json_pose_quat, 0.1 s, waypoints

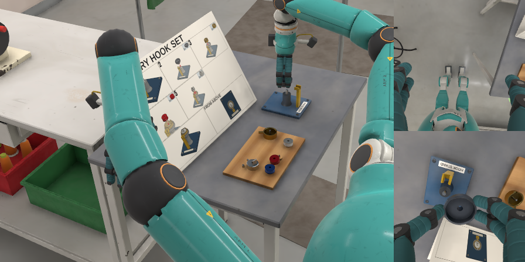R 411 -640 117, 0 1 -100, -24 97 1, 38, tips 0 -28 145, 12 27 146, -12 27 146. L 527 -35 268, 0 0 -100, 0 -100 0, 126, tips 0 75 145, 12 -74 147, -12 -74 147. Base. Camera 11 673 955, 38 -71 -59, -91 -42 -7
{"right": {"position": [0.411, -0.640, 0.117], "rotation": [0.000, 0.123, -0.992, -0.005], "gripper": 0.038, "thumb": [0.000, -0.028, 0.145], "index": [0.012, 0.027, 0.146], "middle": [-0.012, 0.027, 0.146]}, "left": {"position": [0.527, -0.035, 0.268], "rotation": [0.000, 1.000, 0.000, 0.001], "gripper": 0.126, "thumb": [0.000, 0.075, 0.145], "index": [0.012, -0.074, 0.147], "middle": [-0.012, -0.074, 0.147]}, "base": [0.000, 0.000, 0.000]}

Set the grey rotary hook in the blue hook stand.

{"right": {"position": [0.412, -0.658, 0.113], "rotation": [-0.002, 0.094, -0.996, -0.004], "gripper": 0.024, "thumb": [0.000, -0.019, 0.143], "index": [0.012, 0.019, 0.144], "middle": [-0.012, 0.019, 0.144]}, "base": [0.000, 0.000, 0.001]}
